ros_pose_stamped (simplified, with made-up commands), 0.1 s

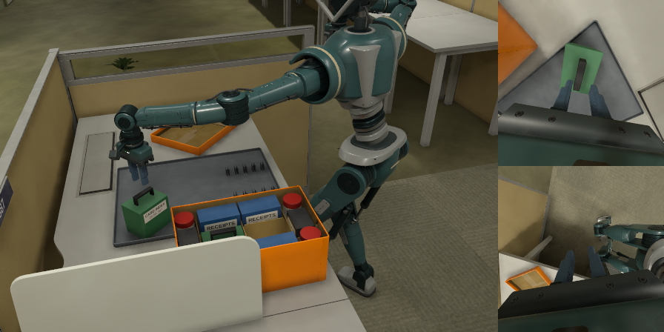R 274 -267 319, 1 0 -100, -100 0 -1, 26. L 325 736 189, 1 -1 -100, 100 10 1, 32. Base. Camera -725 1345 949, 59 -61 -53, -74 -67 -4
right_pose: {position: {x: 0.2743, y: -0.2674, z: 0.3187}, orientation: {x: -0.706, y: 0.708, z: -0.004, w: 0.002}}
right_gripper: {position: 0.0258}
left_pose: {position: {x: 0.3248, y: 0.7359, z: 0.1893}, orientation: {x: 0.671, y: 0.741, z: 0.000, w: 0.004}}
left_gripper: {position: 0.0322}
base: {forward: 0.0000, left: 0.0000, turn_left: 0.000}

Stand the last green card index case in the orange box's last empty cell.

left_pose: {position: {x: 0.3227, y: 0.7361, z: 0.1793}, orientation: {x: 0.674, y: 0.738, z: 0.000, w: 0.000}}
